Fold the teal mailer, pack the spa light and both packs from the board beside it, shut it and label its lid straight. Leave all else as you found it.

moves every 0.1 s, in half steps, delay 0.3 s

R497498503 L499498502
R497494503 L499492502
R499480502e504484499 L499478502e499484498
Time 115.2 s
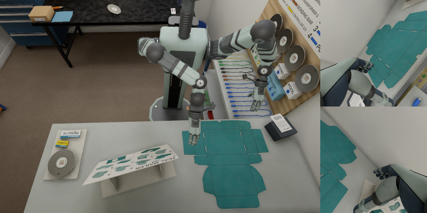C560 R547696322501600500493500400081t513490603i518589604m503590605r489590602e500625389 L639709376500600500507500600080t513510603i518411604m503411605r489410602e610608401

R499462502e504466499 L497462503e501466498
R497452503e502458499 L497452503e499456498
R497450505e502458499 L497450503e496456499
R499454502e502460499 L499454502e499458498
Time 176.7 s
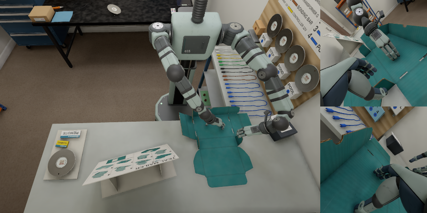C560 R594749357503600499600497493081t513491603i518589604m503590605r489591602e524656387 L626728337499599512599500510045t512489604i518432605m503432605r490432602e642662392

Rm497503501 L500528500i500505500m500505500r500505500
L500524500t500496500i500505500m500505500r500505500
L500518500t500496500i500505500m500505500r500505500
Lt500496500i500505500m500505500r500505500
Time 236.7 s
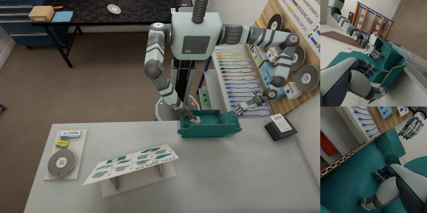C560 R560749358500599484600499494061t511503604i516578605m503576605r489577602e496647384 L626724366480594472597522505043t512488604i518432605m503433605r489432602e679649436

L498500501499500498500
hold
hold
hold
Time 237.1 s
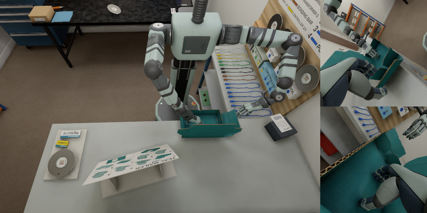C560 R560749358500599484600499494062t511503604i516578605m503576605r489577602e496646384 L630721364486597479599515501043t512489604i518432605m503433605r489432602e676644430

L523518506501500504500
L543536510500498508500
L538552509499498511500
L520562504498500515500
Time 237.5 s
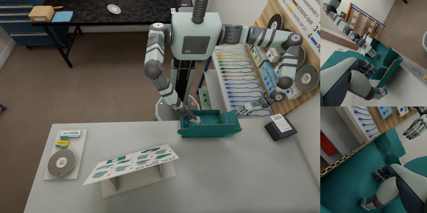C560 R560749358500599484600499494062t511503604i516578605m503576605r489577602e496646384 L630721364486597479599514501043t512489604i518432605m503433605r489432602e676643430

L504564501500500519500
L491558499501500523500
L468540497499500525500
L444520496498498528500
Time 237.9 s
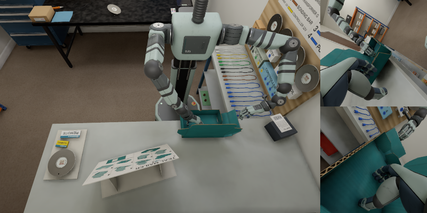C560 R560749358500599484600499494062t511503604i516578605m503576605r489577602e496646384 L637733365476595479597525502043t512489604i518432605m503433605r489432602e677649429

L436498490498498528500
L440484487499500525500
L441478487498500521500m501500500
L440478487498500520500m501499500e493528496
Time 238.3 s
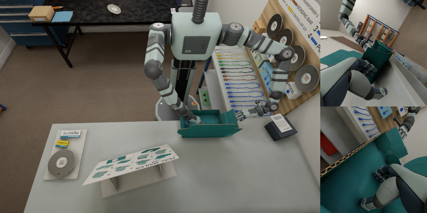C560 R560749358500599484600499494062t511503604i516578605m503576605r489577602e496646384 L628741364458588479590544502043t512489604i518432605m503433605r489432602e674659424

L439480485499500517500
L439484485500500513500i499498500m500499500
L444488488500500508500
L453494489i499497500
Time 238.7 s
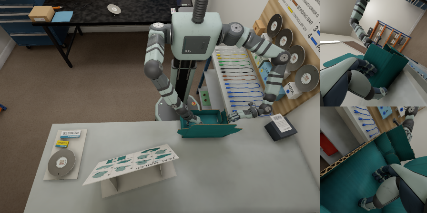C560 R560749358500599484600499494062t511503604i516578605m503576605r489577602e496646384 L615736361444580478582558501042t512489604i518434605m504433605r489432602e673665423

L457502490
L461508489499500498500i500497500
L468516491500500492500
L475520493501500489500
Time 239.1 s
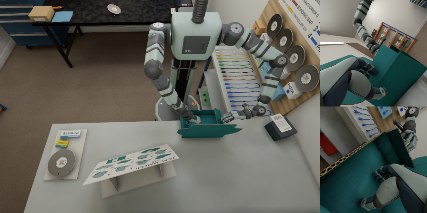C560 R560749358500599484600499494062t511503604i516578605m503576605r489577602e496646384 L604734359440577479578562501043t512489604i517433605m504432605r489432602e670667419

L484514496500500492500i501499501
Li501500501
Li501501501
Lt501497500i500502500
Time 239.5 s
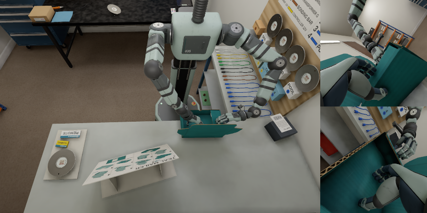C560 R560749358500599484600499494062t511503604i516578605m503576605r489577602e496646384 L598737357443580479581558501047t512491604i517430605m504432605r489432602e667668415

hold
L494504500501500491500t501496500i500503499
L491506499501500483500
L491506499501500477500i500504500
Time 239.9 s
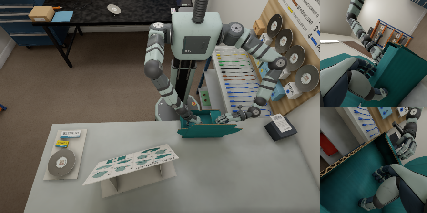C560 R560749358500599484600499494062t511503604i516578605m503576605r489577602e496646384 L598737357444580478582557501047t512491604i518430606m504432605r489432602e667667415

L489508499501502475500t501495500
L489512499500502473500
L489514499501500470500
L489514499501500470500t501495500
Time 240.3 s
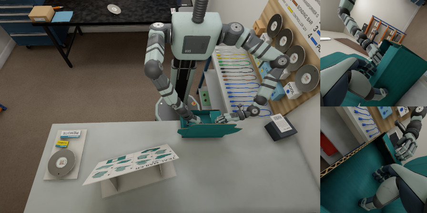C560 R560749358500599484600499494062t511503604i516578605m503576605r489577602e496646384 L598738357455587479589546501046t512491604i518432605m504432605r489432602e667663414

L490512501501500470500t501494500
L490514501501500470500e483482480
L492514500502500472500e484490482
L494514500501500475500t501493500e481486479
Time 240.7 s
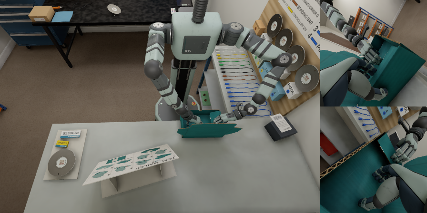C560 R560749358500599484600499494062t511503604i516578605m503576605r489577602e496646384 L597740357474594479596527501045t512491604i517433605m504432605r489432602e665657410

L494512502500500479500e481486481
L494508502500500487500i501500500e488494489
L496506501t501493500e495502491
Lt502492500e498504494
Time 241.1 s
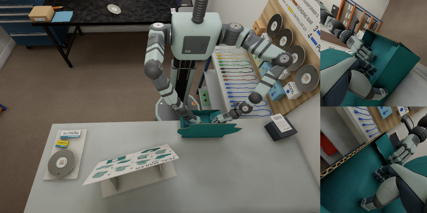C560 R560749358500599484600499494062t511503604i516578605m503576605r489577602e496646384 L597742357491597479600509501045t512490604i517433605m504432605r489432602e662654406

hold
Lt501496500m500502500r500502500
L498506501501502498500t500499500m500505500r500505500
L501510502501502496500
L504512501501500496500t500499500m499500500r500505500
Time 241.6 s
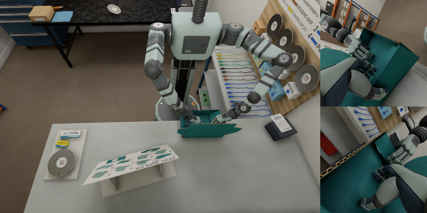C560 R560749358500599484600499494062t511503604i516578605m503576605r489577602e496646384 L597743357496598479600504502045t513490605i518432605m504432605r489432602e660653405

L507512502501500496500t501491500i499504500m500500499
L509510501501500496500
L508508500t500492499i499505500m500502500r500501500
L506506500i500507499m500503500r500503500
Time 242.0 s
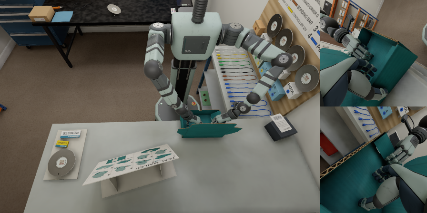C560 R560749358500599484600499494061t511503604i516578605m503576605r489577602e496646384 L597744357498598479600502501044t512491605i518433605m503435605r489437602e660653404

L506506500t500496499i500507499m500504500
L506506500t500496500i500508499m500504500r500503500
L506504500t500496500i500505500
L506502500t500496500i500505500m500503500r500503500
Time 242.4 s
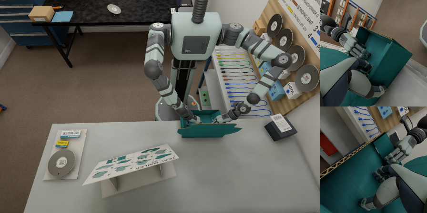C560 R560749358500599484600499494061t511503604i516578605m503576605r489577602e496646384 L598745357500598479600500501037t513484604i517434606m503435605r489438602e660653404

L506502500t500496500i500505500m500503500r500503500
Lt500496499i500506499m500504499r500501500
L504500499t500496499i500506499m500504500r500502499
Lt500495499i500507499m500504500r500502499
